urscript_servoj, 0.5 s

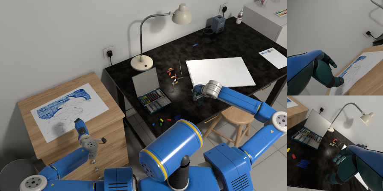R joints 65 85 -49 120 -107 74 -126, 551 -265 182, 0 0 -100, 100 0 0, 47, tips 15 16 125, 21 77 125, 4 78 125. L joints 22 95 -46 132 -13 -68 111, 551 409 105, 65 27 -71, -66 -26 -70, 23, tips 15 -21 124, 15 -73 125, 6 -44 74. Torso joints 448. Base. Camera -281 170 1252, 65 -10 -75, -17 -98 -2
servoj([1.1320, 1.4894, -0.8492, 2.0962, -1.8698, 1.2879, -2.2004]) # right
rq_move(131) # right
set_thumb([0.015, 0.016, 0.125]) # right
set_index([0.021, 0.077, 0.125]) # right
set_middle([0.004, 0.078, 0.125]) # right
servoj([0.3832, 1.6618, -0.8052, 2.3084, -0.2218, -1.1947, 1.9353]) # left
rq_move(195) # left
set_thumb([0.015, -0.021, 0.124]) # left
set_index([0.015, -0.073, 0.125]) # left
set_middle([0.006, -0.044, 0.074]) # left
set_torso([0.448])
set_base([0.000, 0.000, 0.0000])

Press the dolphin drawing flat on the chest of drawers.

halt
